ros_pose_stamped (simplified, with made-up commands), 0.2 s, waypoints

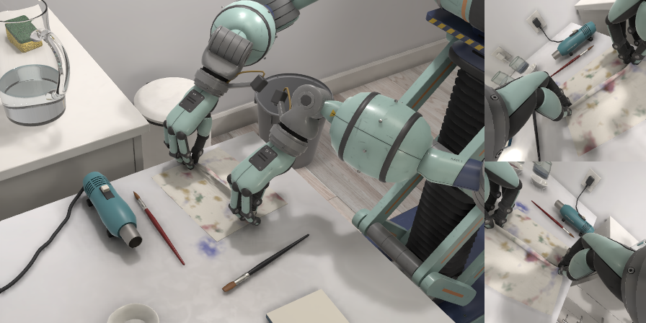R 635 -165 17, -1 1 -100, 99 16 0, 0, tips 18 42 124, 23 53 126, 8 49 124, -12 47 122. L 617 2 16, 0 1 -100, -100 -3 0, 0, tips 15 -39 124, 22 -49 125, 7 -50 125, -12 -47 122. Camera 1090 647 786, -44 -63 -64, -84 54 5
right_pose: {position: {x: 0.6353, y: -0.1646, z: 0.0168}, orientation: {x: -0.646, y: -0.763, z: 0.000, w: 0.004}}
right_gripper: {position: 0.0000}
right_thumb: {thumb_x: 0.0180, thumb_y: 0.0419, thumb_z: 0.1240}
right_index: {index_x: 0.0227, index_y: 0.0533, index_z: 0.1262}
right_middle: {middle_x: 0.0077, middle_y: 0.0490, middle_z: 0.1245}
right_ring: {ring_x: -0.0124, ring_y: 0.0468, ring_z: 0.1220}
left_pose: {position: {x: 0.6169, y: 0.0015, z: 0.0157}, orientation: {x: -0.717, y: 0.697, z: 0.005, w: 0.003}}
left_gripper: {position: 0.0000}
left_thumb: {thumb_x: 0.0147, thumb_y: -0.0386, thumb_z: 0.1241}
left_index: {index_x: 0.0219, index_y: -0.0495, index_z: 0.1254}
left_middle: {middle_x: 0.0068, middle_y: -0.0502, middle_z: 0.1248}
left_ring: {ring_x: -0.0124, ring_y: -0.0474, ring_z: 0.1219}

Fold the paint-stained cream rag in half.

right_pose: {position: {x: 0.6360, y: -0.1653, z: 0.0326}, orientation: {x: -0.646, y: -0.763, z: -0.002, w: 0.004}}
right_thumb: {thumb_x: 0.0210, thumb_y: 0.0799, thumb_z: 0.1020}
right_index: {index_x: 0.0184, index_y: 0.0285, index_z: 0.1135}
right_middle: {middle_x: 0.0055, middle_y: 0.0389, middle_z: 0.1189}
right_ring: {ring_x: -0.0124, ring_y: 0.0467, ring_z: 0.1220}
left_pose: {position: {x: 0.6182, y: 0.0022, z: 0.0325}, orientation: {x: -0.717, y: 0.697, z: 0.001, w: 0.001}}
left_thumb: {thumb_x: 0.0204, thumb_y: -0.0778, thumb_z: 0.1023}
left_index: {index_x: 0.0178, index_y: -0.0248, index_z: 0.1128}
left_middle: {middle_x: 0.0051, middle_y: -0.0389, middle_z: 0.1186}
left_ring: {ring_x: -0.0124, ring_y: -0.0479, ring_z: 0.1219}
